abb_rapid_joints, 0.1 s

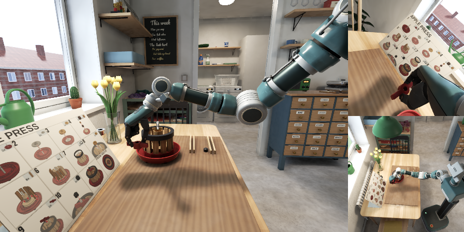R joints 20 37 16 75 43 -72 -26, 564 -485 895, 1 0 -100, 100 5 1, 11, tips 15 28 124, 16 65 125, 7 44 63, -10 42 56, -22 42 51. Torso joints 769. Base. Camera 595 99 1136, -28 -93 -24, -96 29 -1
MoveAbsJ [20.2,36.6,15.9,74.7,43.4,-71.6,-25.8], vmax, fine, tool0;
g_MoveTo 11.4;
Set_thumb [14.7,28.4,123.9];
Set_index [15.6,65.3,125.1];
Set_middle [6.6,44.4,62.9];
Set_ring [-10.2,41.7,56.3];
Set_little [-21.9,41.8,51.4];
Set_torso [768.6];
Set_base [0.0,0.0,0.0];

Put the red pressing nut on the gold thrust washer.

MoveAbsJ [19.0,42.3,19.9,72.3,51.9,-75.6,-34.9], vmax, fine, tool0;
g_MoveTo 0.0;
Set_thumb [20.0,68.2,104.7];
Set_index [22.8,25.9,104.0];
Set_middle [6.6,44.6,62.5];
Set_ring [-10.2,43.7,55.3];
Set_little [-21.6,42.0,51.2];
Set_base [0.1,0.0,0.0];
